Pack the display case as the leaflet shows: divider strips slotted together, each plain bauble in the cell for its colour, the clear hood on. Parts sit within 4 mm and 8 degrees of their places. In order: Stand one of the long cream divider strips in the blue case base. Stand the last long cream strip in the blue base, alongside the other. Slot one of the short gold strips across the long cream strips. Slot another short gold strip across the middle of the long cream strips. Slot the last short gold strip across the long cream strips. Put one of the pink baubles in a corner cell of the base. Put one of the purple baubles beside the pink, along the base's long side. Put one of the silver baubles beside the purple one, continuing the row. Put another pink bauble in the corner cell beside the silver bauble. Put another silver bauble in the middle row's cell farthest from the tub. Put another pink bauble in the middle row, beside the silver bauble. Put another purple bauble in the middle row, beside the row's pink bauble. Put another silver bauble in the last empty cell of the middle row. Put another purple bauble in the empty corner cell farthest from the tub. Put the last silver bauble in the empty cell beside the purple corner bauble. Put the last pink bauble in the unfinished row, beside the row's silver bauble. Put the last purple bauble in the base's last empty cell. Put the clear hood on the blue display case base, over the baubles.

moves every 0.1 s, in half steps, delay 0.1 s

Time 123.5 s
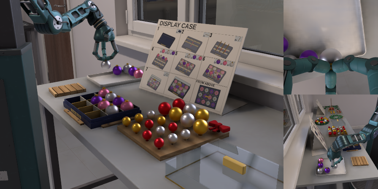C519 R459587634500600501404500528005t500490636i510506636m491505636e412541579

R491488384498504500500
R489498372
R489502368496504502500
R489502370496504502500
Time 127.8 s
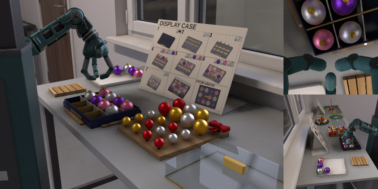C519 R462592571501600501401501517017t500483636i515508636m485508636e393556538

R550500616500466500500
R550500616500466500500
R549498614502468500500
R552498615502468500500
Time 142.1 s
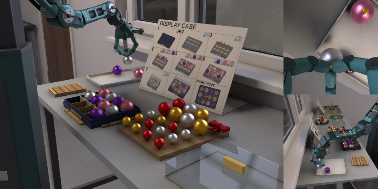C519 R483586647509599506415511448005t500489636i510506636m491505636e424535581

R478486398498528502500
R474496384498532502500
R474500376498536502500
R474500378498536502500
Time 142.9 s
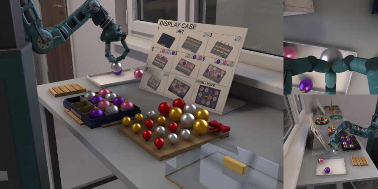C519 R472584596508600501401508494005t500489636i510506636m491505636e406553552

R474502376498536502500
R474502376496534500500
R474502378496534500500
R474502378496536500500
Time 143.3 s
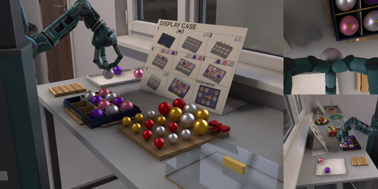C519 R467584569508600498402508520005t500489636i510506636m491505636e396555540

R474500376496536500500
R474500376498536500500t500505496i494496495
R474502378498536498500
R474502378496536498500
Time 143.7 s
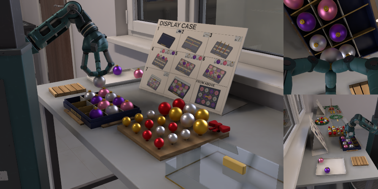C519 R461584543507600496411508545005t500489636i510506636m491505636e385556534

R477502388496532498500
R480506399496528498500
R485526425496520498500
R491546451496514500500
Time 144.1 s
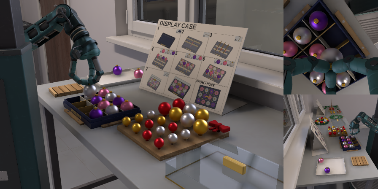C519 R457586521507600494422509562005t500489636i510506636m491505636e378555536

R496550476498508500500
R499542492
R500524498
hold
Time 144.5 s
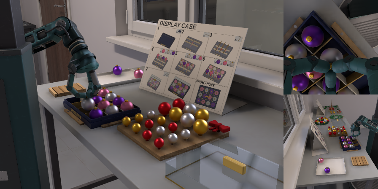C519 R456595518506600493424510565005t500489636i510506636m491505636e375554537

hold
R500500500
R500502500i494495496m506496496
R500510500504500498500i494495496m506496496
R500518500510500497500i494495496m506496496
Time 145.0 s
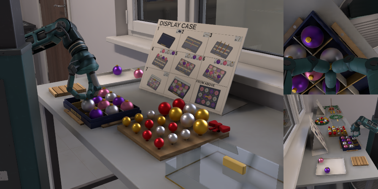C519 R456596518507600493424510565005t500489636i510506636m491505637e375554537

R500522500508500497500i494495495
R500520500504500498500i494495495
Ri494495495
Ri494495495
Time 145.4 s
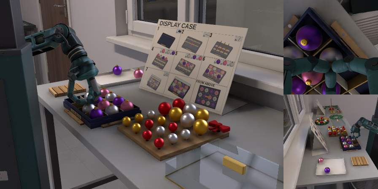C519 R456600518509600498424508565005t500489636i510506636m491505637e374554538

Ri494495495
Ri494495495
Rt500504497i496496496m504497497
Rt500501499i498499499m501499499
R500502500500498500500t500499500i501500500m499500500
Rt500498500i501501500m499501500
Rt500497500i502501500m498501500
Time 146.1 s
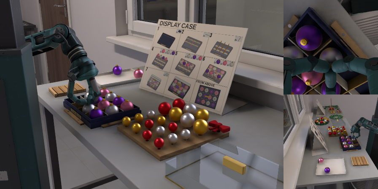C519 R456600518509600498424508564006t500488636i510506636m491505636e373554538

Rt500497500i503502500m497502500
Rt500496500i504503500m495503500
hold
hold
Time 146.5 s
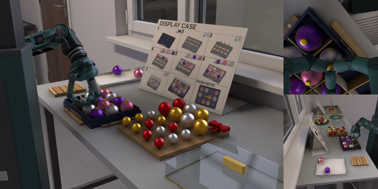C519 R456600518509600498424508564014t500484636i513508636m487507636e373554538

R500480500t500499500
R502464504
R510462521500498502500
R518472544500494502500
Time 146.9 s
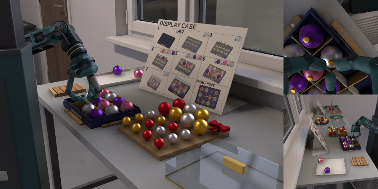C519 R457595519509600498424508564017t500483636i515509636m485509637e375554537

R530484575500490502500
R540494603500486502500
R546500618500484504500
R548502620500482504500
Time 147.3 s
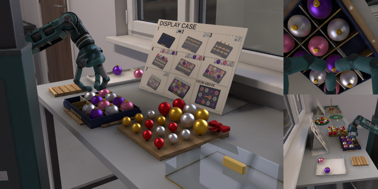C519 R464592537507600498419507557018t500483636i515509636m485509637e386556535

R548500622500482504500
R548500620502484504500
R548500620502484504500
R548500620502482502500
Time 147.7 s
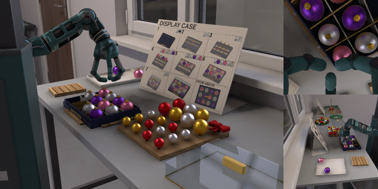C519 R474592564505600498412505547018t500483636i515509636m485509637e403555544

R546498620502482502500
R546498622502484502500
R548500622502484502500
R548500618502484504500
